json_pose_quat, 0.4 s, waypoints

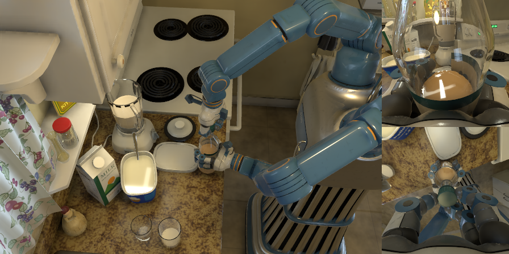R 506 122 280, 0 0 -100, -43 -90 0, 16, tips 0 -21 114, 14 24 117, -18 10 115. L 533 111 128, 94 -34 0, -34 -94 0, 37, tips 0 35 115, 15 -25 117, -15 -25 117. Camera 497 829 1190, 6 -61 -79, -100 -9 -1
{"right": {"position": [0.506, 0.122, 0.280], "rotation": [0.002, 0.975, -0.223, 0.001], "gripper": 0.016, "thumb": [0.000, -0.021, 0.114], "index": [0.014, 0.024, 0.117], "middle": [-0.018, 0.010, 0.115]}, "left": {"position": [0.533, 0.111, 0.128], "rotation": [0.121, 0.696, -0.121, 0.698], "gripper": 0.037, "thumb": [0.000, 0.035, 0.115], "index": [0.015, -0.025, 0.117], "middle": [-0.015, -0.025, 0.117]}}

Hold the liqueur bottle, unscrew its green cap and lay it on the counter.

{"right": {"position": [0.506, 0.122, 0.282], "rotation": [-0.001, 0.998, -0.064, 0.002], "gripper": 0.001, "thumb": [0.000, -0.009, 0.108], "index": [0.016, 0.006, 0.108], "middle": [-0.013, 0.007, 0.113]}, "left": {"position": [0.532, 0.111, 0.128], "rotation": [0.123, 0.696, -0.122, 0.696], "gripper": 0.023, "thumb": [0.000, 0.023, 0.111], "index": [0.018, -0.012, 0.110], "middle": [-0.014, -0.012, 0.111]}}
